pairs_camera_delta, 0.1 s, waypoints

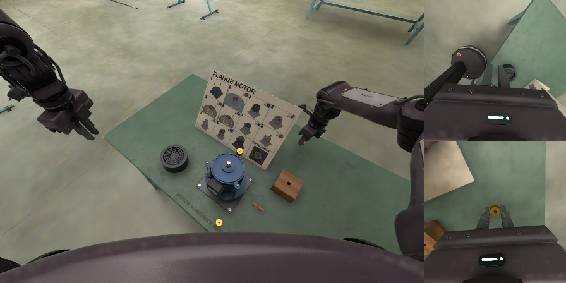R 428 -2 790, 0 57 82, 80 -50 35, 24. L -360 -23 498, 0 56 83, 17 -81 56, 12. Base. Camera 1479, 0 -57 -82

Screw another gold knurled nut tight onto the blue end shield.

R: position x=+0 y=-40 z=-58 rotation rx=-0.1 ry=-0.1 rz=+0.1 grip=-8 | L: position x=+0 y=+0 z=+0 rotation rx=+0.0 ry=-0.2 rz=-0.6 | base forward=+0 left=+0 turn_left=+0.0
